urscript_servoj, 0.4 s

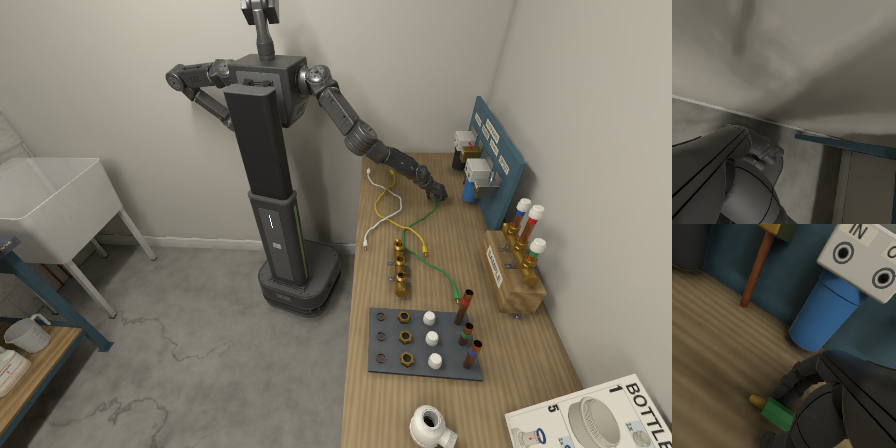R joints 121 137 -145 71 50 -14 51, 100 -716 863, 21 1 -98, 27 -96 5, 32, tips 12 17 104, 20 62 105, 5 62 105, -8 34 56, -18 33 50. L joints -58 89 -20 139 163 10 -1, 162 167 967, -7 -96 -28, -46 -22 86, 81, tips 13 10 103, 18 -89 104, 3 -90 105, -11 -90 102, -24 -88 86. Torso joints 875. Base. Camera -1090 -759 1723, 68 31 -66, 37 -93 -5
servoj([2.1057, 2.3855, -2.5251, 1.2421, 0.8718, -0.2490, 0.8973]) # right
rq_move(154) # right
set_thumb([0.012, 0.017, 0.104]) # right
set_index([0.020, 0.062, 0.105]) # right
set_middle([0.005, 0.062, 0.105]) # right
set_ring([-0.008, 0.034, 0.056]) # right
set_little([-0.018, 0.033, 0.050]) # right
servoj([-1.0141, 1.5519, -0.3463, 2.4200, 2.8412, 0.1767, -0.0189]) # left
rq_move(0) # left
set_thumb([0.013, 0.010, 0.103]) # left
set_index([0.018, -0.089, 0.104]) # left
set_middle([0.003, -0.090, 0.105]) # left
set_ring([-0.011, -0.090, 0.102]) # left
set_little([-0.024, -0.088, 0.086]) # left
set_torso([0.875])
set_base([0.000, 0.000, 0.0000])

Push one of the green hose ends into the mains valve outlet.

servoj([2.1117, 2.3876, -2.5287, 1.2372, 0.8684, -0.2467, 0.8960]) # right
rq_move(255) # right
set_thumb([0.016, 0.052, 0.091]) # right
set_index([0.017, 0.042, 0.099]) # right
set_middle([0.004, 0.043, 0.098]) # right
set_ring([-0.008, 0.034, 0.053]) # right
set_little([-0.017, 0.033, 0.047]) # right
set_base([0.000, 0.000, 0.0003])
